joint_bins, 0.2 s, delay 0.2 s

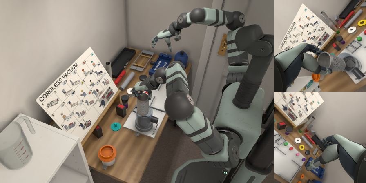R joints 159 42 55 100 74 -21 -36, 487 -256 361, 0 0 -100, 100 0 0, 81, tips 13 -10 103, 18 89 104, 3 90 105, -11 90 102. L joints 143 14 69 107 70 -11 2, 476 35 270, -1 0 -100, -100 -1 1, 53, tips 13 -2 105, 19 -67 105, 5 -68 105, -9 -36 47. Torso joints 613. Base. Camera 174 751 1092, 29 -64 -71, -91 -41 0

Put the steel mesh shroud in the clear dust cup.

128 128 128 128 128 128 128 255 128 128 128 128 128 128 128 128 128 128 128 128 119 124 124 135 124 141 138 122 128 128 128 128 128 128 128 128 128 128 128 128 128 128 128 128
